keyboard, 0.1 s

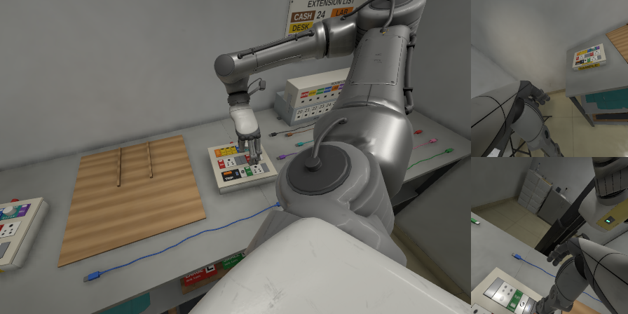R 43 450 464, 0 100 0, 27 0 -96, 79, tips 11 3 134, 25 98 136, 7 99 136, -11 43 72. L -622 333 -311, 0 100 0, 79 0 -61, 104, tips 9 10 133, 25 -112 135, 6 -113 135, -11 -113 131. Base. Head -52 46. Camera 642, 0 72 70, 100 0 0

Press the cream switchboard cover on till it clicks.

esc
